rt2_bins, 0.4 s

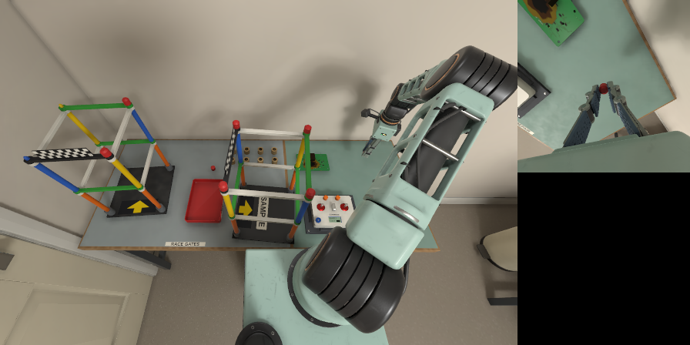R 549 -329 102, 1 0 -100, 92 -39 1, 18. Base. Head 0 57. Camera -11 135 807, 54 0 -84, 0 -100 0

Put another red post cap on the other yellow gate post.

0 130 189 171 128 128 128 231 128 128 128 128 128
